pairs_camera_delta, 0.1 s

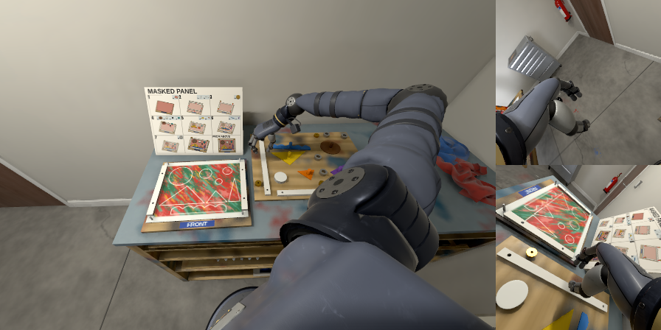R 60 -64 747, -1 66 75, -100 3 -3, 34, tips 15 22 124, 23 72 125, 6 72 125, -10 40 66, -21 39 59. L -634 226 220, 7 67 74, 97 11 -20, 52, tips 15 -13 124, 24 -80 125, 6 -80 125, -10 -40 66, -21 -40 59. Base. Head -46 49. Camera 1498, 0 -66 -75

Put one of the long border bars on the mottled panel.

R: position x=+11 y=+4 z=+26 rotation rx=+0.2 ry=+0.3 rz=-0.2 grip=+1 thumb thumb_x=+0 thumb_y=+0 thumb_z=+0 index index_x=+0 index_y=+0 index_z=+0 middle middle_x=+0 middle_y=+0 middle_z=+0 ring ring_x=+0 ring_y=+0 ring_z=+0 little little_x=+0 little_y=+0 little_z=+0 | L: position x=+0 y=+1 z=+0 grip=-1 thumb thumb_x=+0 thumb_y=+0 thumb_z=+0 index index_x=+0 index_y=+0 index_z=+0 ring ring_x=+0 ring_y=+0 ring_z=+0 little little_x=+0 little_y=+0 little_z=+0 | head pan=+0.1 tilt=+0.0
